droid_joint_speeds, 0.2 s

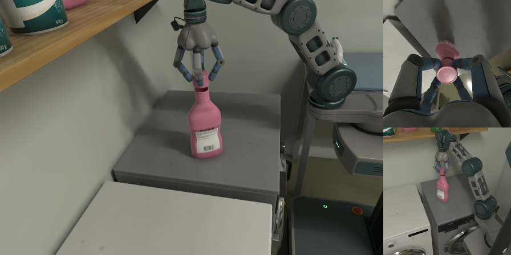R joints -4 -18 27 47 0 106 -169, 612 164 1159, 0 0 -100, -98 -18 0, 44, tips 0 -32 156, 31 0 157, 0 31 157, -31 0 157. Torso joints 575. Camera 411 885 1508, 27 -77 -58, -96 -26 -10

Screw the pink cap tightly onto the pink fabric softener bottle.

[0.06, -0.08, -0.09, 0.29, -0.03, -0.20, 0.12, 0.81, 0.000, 0.000, 0.000, 0.000, 0.000, 0.000, 0.000, 0.000, 0.000, 0.000, 0.000, 0.000, 0.000]
